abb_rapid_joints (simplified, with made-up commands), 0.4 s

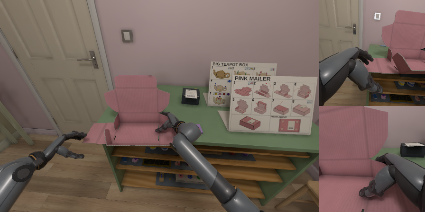R joints 23 18 -30 94 12 -36 66, 684 -22 826, 32 67 -66, 94 -19 27, 77, tips 24 1 124, 28 96 125, 6 94 124, -16 89 121. L joints -17 41 13 121 73 -37 19, 533 337 839, 39 -65 -65, -92 -23 -33, 80, tips 17 2 124, 28 -94 125, 6 -95 125, -17 -95 121. Torso joints 548. Base. Camera 137 -2 1321, 82 -2 -57, -3 -100 0
T_ROB_R: MoveAbsJ [23.1,18.4,-30.0,93.9,11.6,-36.4,66.1], v10, fine, tool0;
T_ROB_R: g_MoveTo 77.1;
T_ROB_R: Set_thumb [23.6,1.3,123.9];
T_ROB_R: Set_index [28.1,95.9,124.7];
T_ROB_R: Set_middle [5.6,93.8,124.5];
T_ROB_R: Set_ring [-16.4,89.2,121.1];
T_ROB_L: MoveAbsJ [-17.2,41.3,12.5,120.8,72.5,-37.0,18.5], v10, fine, tool0;
T_ROB_L: g_MoveTo 80.1;
T_ROB_L: Set_thumb [16.8,1.9,123.8];
T_ROB_L: Set_index [27.9,-94.3,124.9];
T_ROB_L: Set_middle [5.6,-95.0,124.6];
T_ROB_L: Set_ring [-16.9,-95.4,121.0];
Set_torso [547.9];
Set_base [0.0,0.0,0.0];

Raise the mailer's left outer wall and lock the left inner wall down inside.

T_ROB_R: MoveAbsJ [22.9,17.8,-30.1,92.4,10.3,-35.3,65.9], v20, fine, tool0;
T_ROB_R: g_MoveTo 79.1;
T_ROB_R: Set_thumb [16.5,-1.4,123.4];
T_ROB_R: Set_index [28.0,94.4,125.0];
T_ROB_R: Set_middle [5.6,93.7,124.5];
T_ROB_R: Set_ring [-16.9,89.7,121.2];
T_ROB_L: MoveAbsJ [-19.5,36.5,13.9,117.6,74.0,-29.0,11.8], v100, fine, tool0;
T_ROB_L: Set_thumb [16.9,2.0,123.4];
T_ROB_L: Set_index [27.9,-95.3,124.6];
T_ROB_L: Set_middle [5.6,-95.3,124.3];
T_ROB_L: Set_ring [-17.1,-95.4,121.1];
